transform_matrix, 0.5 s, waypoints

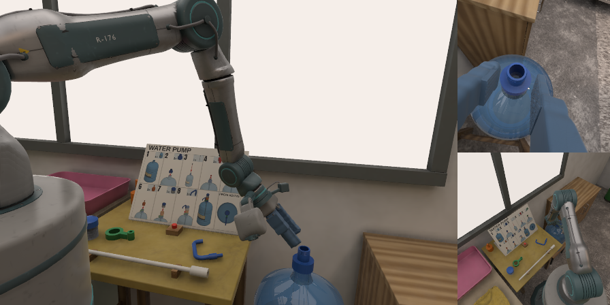R 532 -399 83, 9 -68 -73, -99 -13 0, 44. Base. Camera -159 -501 465, 90 39 -21, 41 -91 3
matrix: 0.098 -0.992 0.085 0.532 -0.726 -0.130 -0.676 -0.399 0.681 0.004 -0.732 0.083; gripper: 0.044
base: 0.000 0.000 0.000

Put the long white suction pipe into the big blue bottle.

matrix: 0.158 -0.986 -0.052 0.447 -0.978 -0.148 -0.150 -0.304 0.140 0.074 -0.987 0.098; gripper: 0.040
